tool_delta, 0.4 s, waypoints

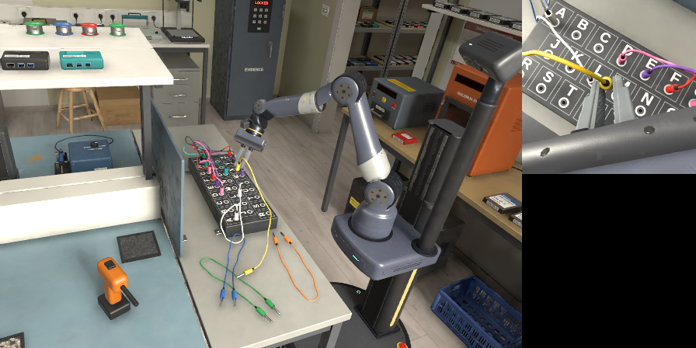R 8 759 1300, -32 82 -48, -92 -15 35, 12. Base. Camera 924, 6 52 85, 99 -12 0

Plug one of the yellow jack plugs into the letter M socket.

R463506530513501511488 B500500500
